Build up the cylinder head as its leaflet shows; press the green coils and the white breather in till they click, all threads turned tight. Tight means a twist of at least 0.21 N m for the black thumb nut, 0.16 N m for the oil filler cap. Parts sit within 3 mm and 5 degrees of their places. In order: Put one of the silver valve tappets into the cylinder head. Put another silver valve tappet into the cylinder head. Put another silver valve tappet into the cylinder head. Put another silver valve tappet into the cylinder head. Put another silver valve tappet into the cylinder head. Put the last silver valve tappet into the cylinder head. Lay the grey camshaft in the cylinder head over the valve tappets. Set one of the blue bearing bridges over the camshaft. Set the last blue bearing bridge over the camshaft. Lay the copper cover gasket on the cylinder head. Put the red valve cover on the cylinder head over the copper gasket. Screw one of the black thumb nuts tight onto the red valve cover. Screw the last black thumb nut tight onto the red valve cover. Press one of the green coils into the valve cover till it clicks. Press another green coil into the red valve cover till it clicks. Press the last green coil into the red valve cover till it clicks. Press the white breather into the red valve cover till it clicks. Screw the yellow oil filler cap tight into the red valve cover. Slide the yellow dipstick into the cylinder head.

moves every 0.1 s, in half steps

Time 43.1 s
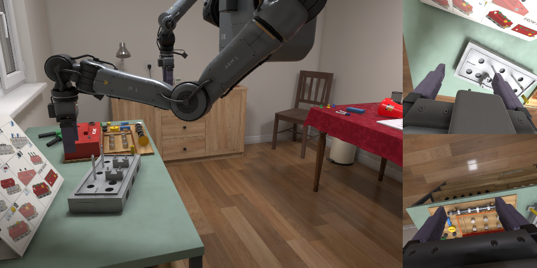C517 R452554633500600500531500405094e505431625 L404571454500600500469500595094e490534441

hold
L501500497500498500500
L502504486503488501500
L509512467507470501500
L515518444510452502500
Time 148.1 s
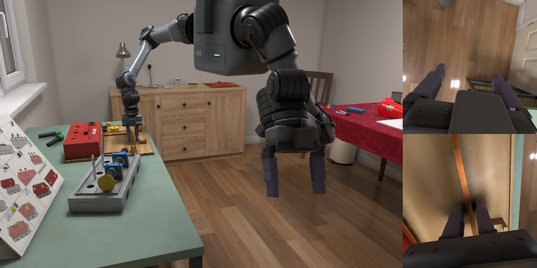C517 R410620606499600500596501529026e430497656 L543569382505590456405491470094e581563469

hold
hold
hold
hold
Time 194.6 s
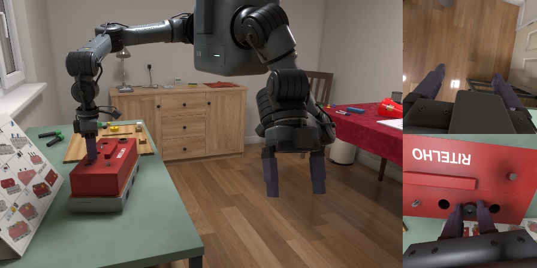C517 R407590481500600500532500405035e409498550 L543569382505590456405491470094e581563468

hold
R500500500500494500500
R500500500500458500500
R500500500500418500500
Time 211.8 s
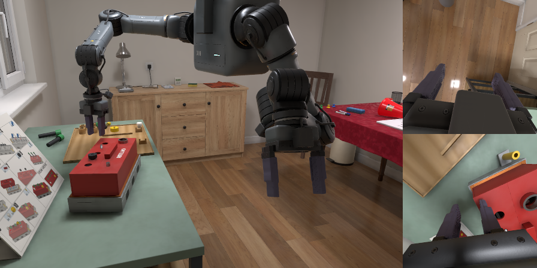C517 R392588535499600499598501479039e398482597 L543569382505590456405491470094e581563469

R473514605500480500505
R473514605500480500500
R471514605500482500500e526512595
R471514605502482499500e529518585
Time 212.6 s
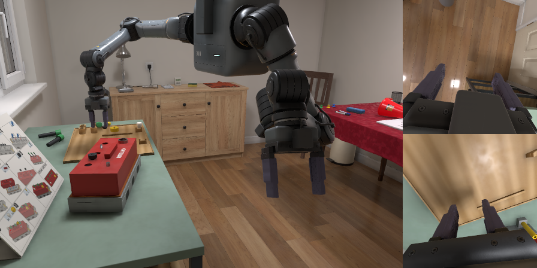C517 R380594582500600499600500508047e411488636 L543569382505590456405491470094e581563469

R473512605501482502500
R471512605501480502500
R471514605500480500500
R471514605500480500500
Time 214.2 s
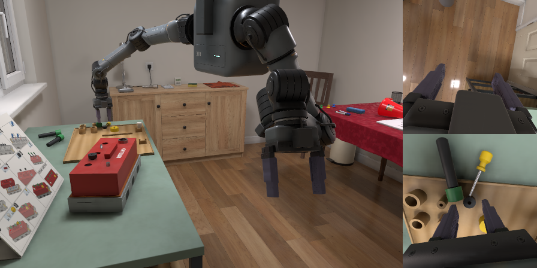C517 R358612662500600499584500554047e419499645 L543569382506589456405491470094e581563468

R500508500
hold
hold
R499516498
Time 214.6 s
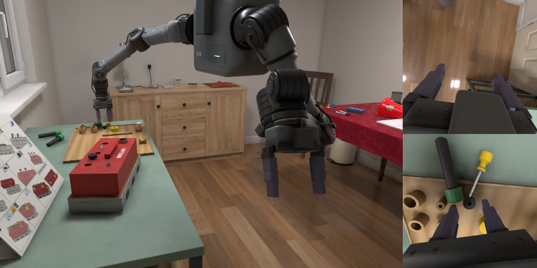C517 R358612662500600499584500554047e419500645 L543569382505590456405491470094e581563468

R499532498
R499536498
R500530500
R500516500
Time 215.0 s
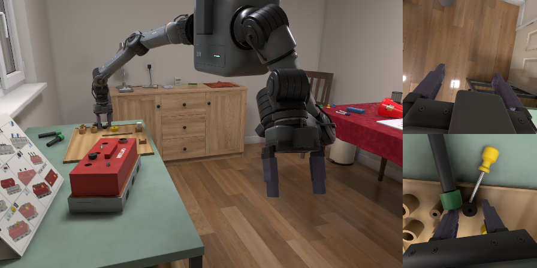C517 R358620662500600499584500554047e417505642 L543569382505589456405491470094e581563468

R500504500
hold
R500500500500500500493
hold
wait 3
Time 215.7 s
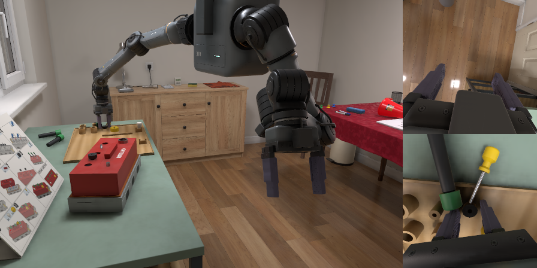C517 R358620662500600499584500554040e417505641 L543569382505590456405491470094e581563468

R500500500500500500493
hold
R500500500500500500493
hold
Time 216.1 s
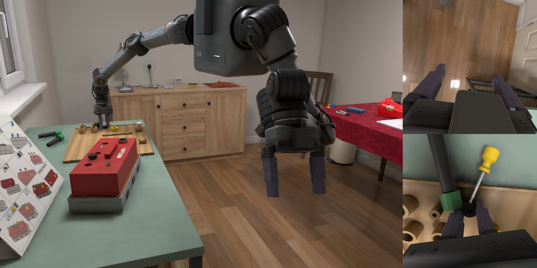C517 R358620662500600499584500554027e417505641 L543569382505590456405491470094e581563468

R500500500500500500493
hold
hold
hold
R500500500500500500493
R500500500500500500504
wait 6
R501478498
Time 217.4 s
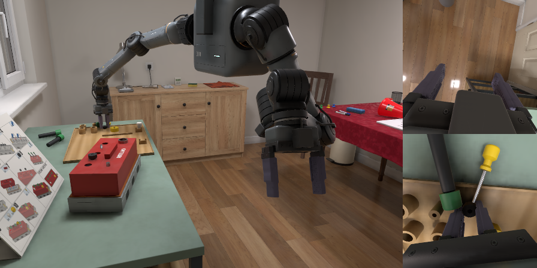C517 R358620662500600499584500554025e417505641 L543569382505590456405491470094e581563468

R502458493
R506452476500492500500
R514456453500482500500
R520466430500472500500
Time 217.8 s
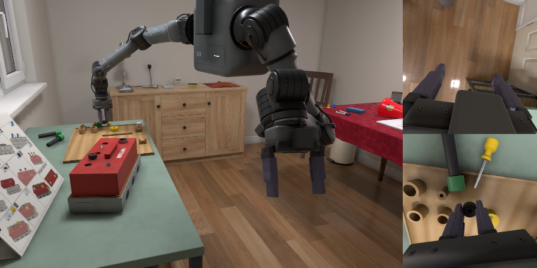C517 R360610656500600500580500559025e421497648 L543569382505590456405491470094e581563468

R526476420500466500500
R527482416500464500500
R526482414499464498500
R526482414499464498500
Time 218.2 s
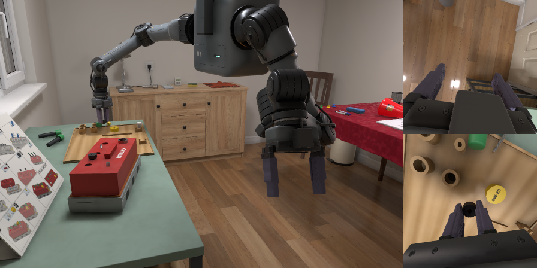C517 R365605637500600500561500579025e425494652 L544569382505590456405491470094e581563468

R527482416500464500500
R525482417500464500500e495488495
R527482416499464498500e489488489
R524482415498464499500e486492487
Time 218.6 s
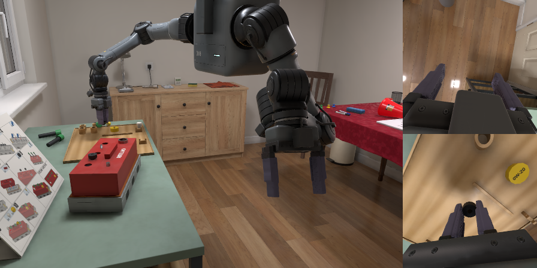C517 R371601619500600500537500593025e424492651 L543569382506589456405491470094e581563469

R527482416500464500500
R527482416500464500500
R526482414499464498500
R524482415499464498500
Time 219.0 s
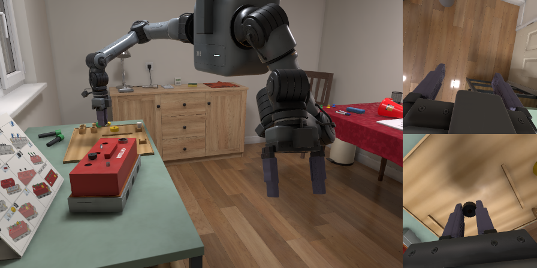C517 R377597600500600500509500600025e420491647 L543569382506590456405491470094e581563468

R525482417500464500500
R527482416500464500500
R527482416500464500500e465488456
R527480416499464498500e465484449
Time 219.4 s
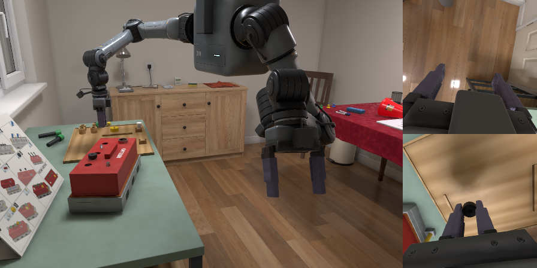C517 R383593581500600500481500598025e413489638 L543569382506589456405491470094e581563469

R524480415499464498500e465488447
R527482416500464500500e468490442
R527482416498464501500e471490439
R524482415498464501500e472488435
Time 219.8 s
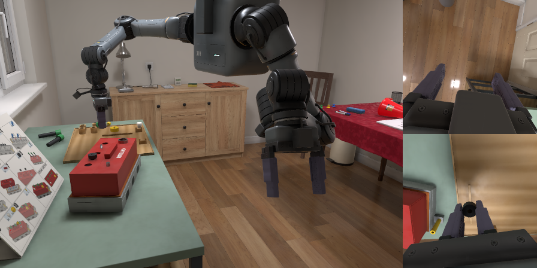C517 R388589564500600500457500590025e405487625 L543569382506589456405491470094e581563469

R525482417500464500500
R527480416500464500500
R527480416499464498500
R527482416499464498500
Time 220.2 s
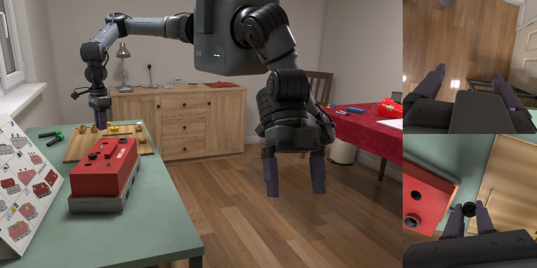C517 R395585543500600500431500573025e400484609 L543569382506589456405491470094e581563468

R526482414500464500500
R524482415500464500500
R525482417500464500500e496482418
R527484416500464500500
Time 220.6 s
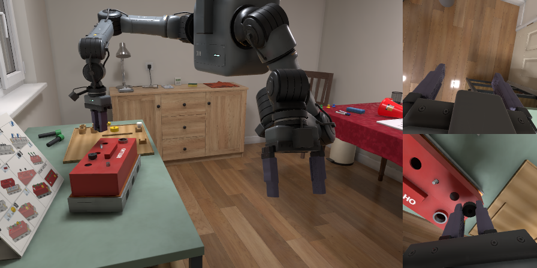C517 R401581524500600500414500550025e398482591 L543569382506589456405491470094e581563469

R525486418498466501500
R522498428498472501500
R516512444500482500500
R510526468500492500500
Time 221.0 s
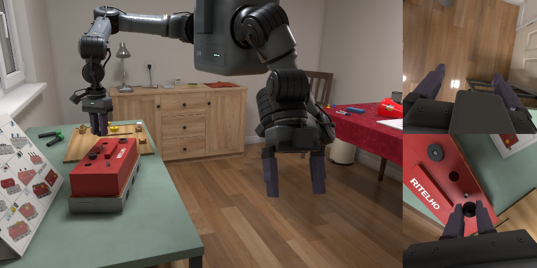C517 R406580508500600500405500531025e400481575 L543569382506589456405491470094e581563469

R505534488
R501522498
hold
R498500501
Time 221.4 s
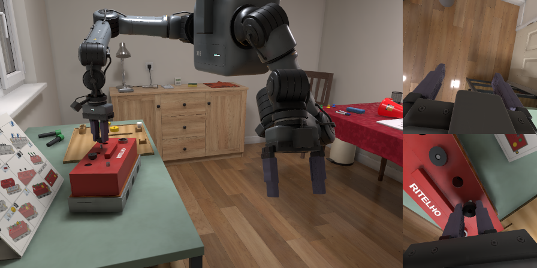C517 R406585506500600500405500530025e400484572 L543569382505589456405491470094e581563469

hold
hold
hold
R500508500
R499518498
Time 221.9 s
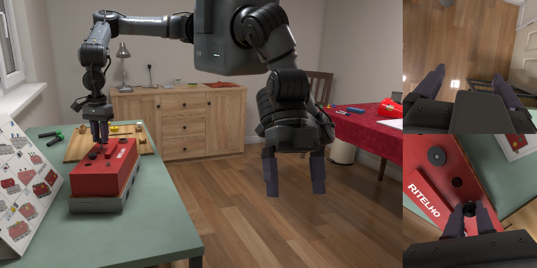C517 R406586506500600500405500530025e400485572 L543569382505590456405491470094e581563469

R499522498
R500518500
R500510500
hold
hold
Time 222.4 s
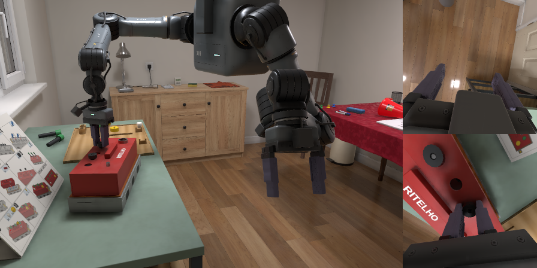C517 R406589506500600500405500530025e400487572 L543569382505590456405491470094e581563469

R500502500500544500500
R500504500500586500500e497518505
R500504500500600500500
R500504500500604500500
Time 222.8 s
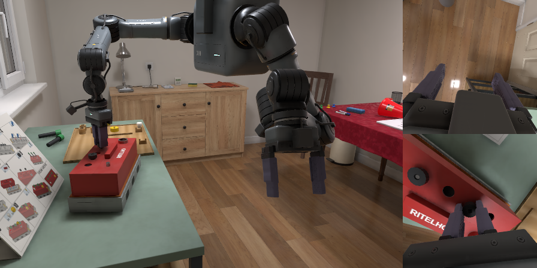C517 R406589506500600500425500566025e400490573 L543569382505590456405491470094e581563469

R500504500500604500500
R500504500500604500500e500508500
R500504500500604500500e500500500
R500504500500604500500e500504500
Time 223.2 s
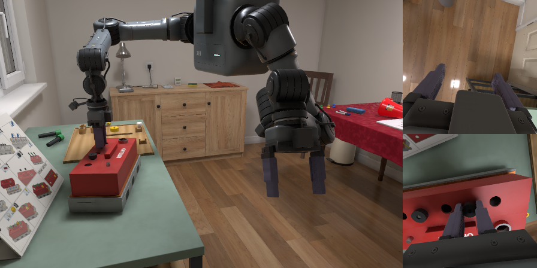C517 R406589506500600500504500600025e400492573 L543569382505590456405491470094e581563468

R500504500500604500500e501498496
R500504500500604500500 Le499498502
R500504500500602500500e500504500
R500504500500602500500e500498500
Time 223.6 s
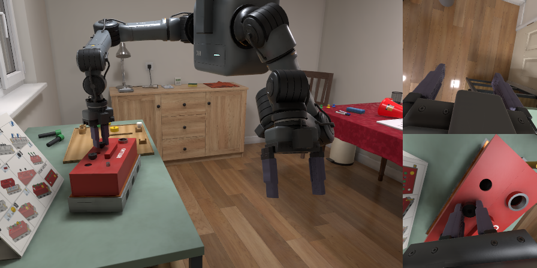C517 R406589506500600500574500568025e400493573 L543569382505590456405491470094e581563469

R500504500500604500500e501500502
R500504500500604500500e501502502
R500504500500602500500e501504502
R500504500500602500500e501498502
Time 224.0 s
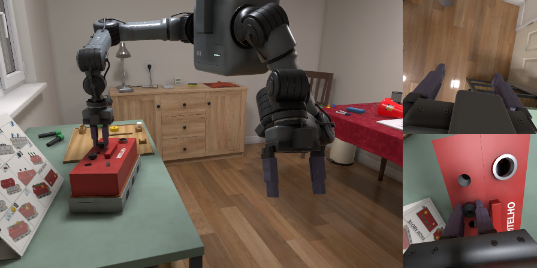C517 R406589506500600500600500495025e400493573 L543569382505590456405491470094e581563469

R500504500500604500500e501498502
R500504500500602500500
R500504500500602500500
R500504500500596500500
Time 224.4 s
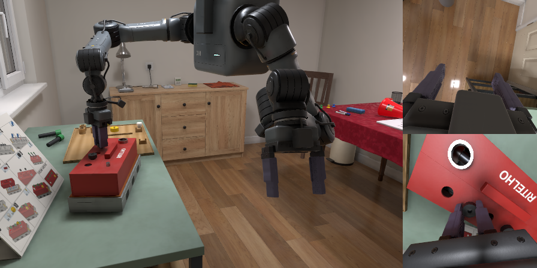C517 R406589506500600500567500426025e400495574 L543569382505590456405491470094e581563469

R500504500500560500500
hold
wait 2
R500504500500500500510
hold
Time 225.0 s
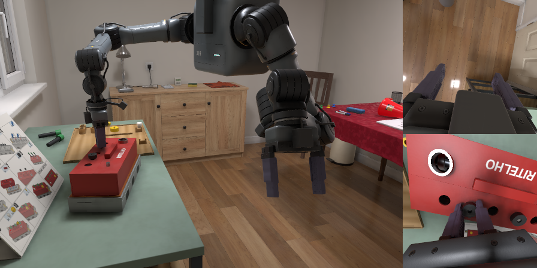C517 R406589506500600500546500411025e400497574 L543569382505590456405491470094e581563469

hold
hold
hold
hold
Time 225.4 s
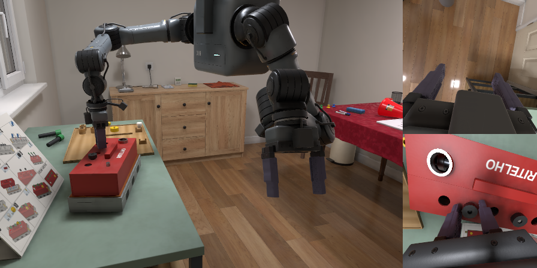C517 R406590506500600500546500411035e400498574 L543569382505590456405491470094e581563469

R500498500500476500500e499490498
R500498500500432500500
R498500501500404500500e499474498
R500500500500396500500
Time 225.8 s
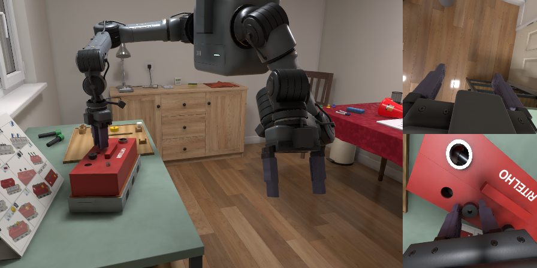C517 R406590506500600500579500439035e400494574 L543569382505590456405491470094e581563469

R500498500500394500500
R500500500500394500500e502474493
R500500500500394500500
R500500500500394500500
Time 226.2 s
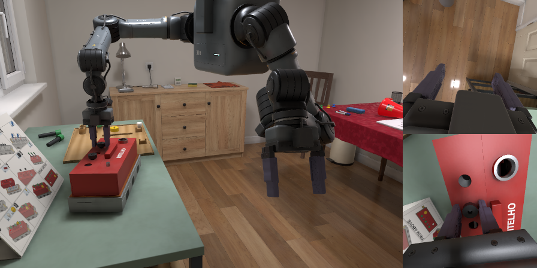C517 R406590506500600500599500516035e400489572 L543569382505589456405491470094e581562469

R500500500500394500500e502472491
R500500500500394500500
R500498500500394500500
R500498500500394500500e505470488
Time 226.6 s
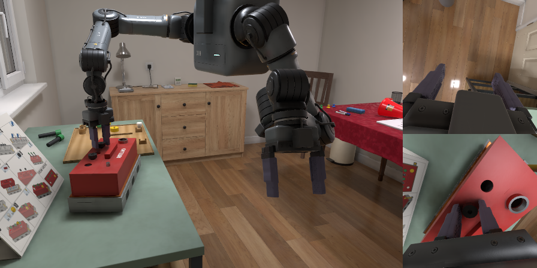C517 R406590506500600500556500583035e400483570 L543569382505590456405491470094e581563469

R500500500500394500500
R500500500500394500500
R500500500500396500500e509470481
R500500500500396500500
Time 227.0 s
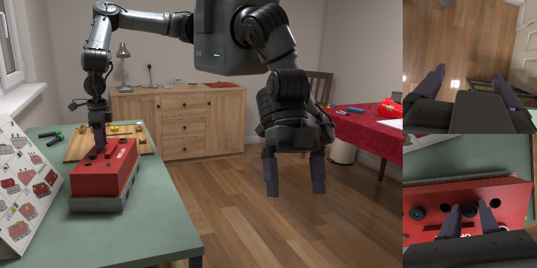C517 R406590506500600500478500598035e402477566 L543569382506589456405491470094e581563469

R500500500500394500500e503490495
R500500500500394500500e500502500
R500500500500394500500e500502500
R500498500500394500500e501498498
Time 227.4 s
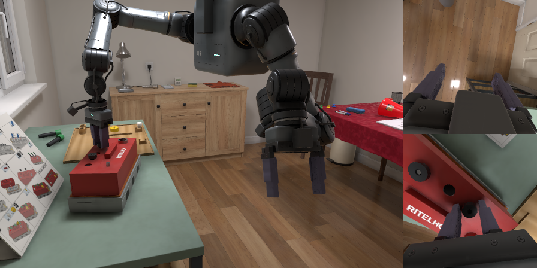C517 R406590506500600500414500551035e403475565 L543569382505590456405491470094e581563469

R500500500500394500500e501496498
R500500500500394500500e499502502
R500500500500394500500e500502500
R500500500499394498500e500502500
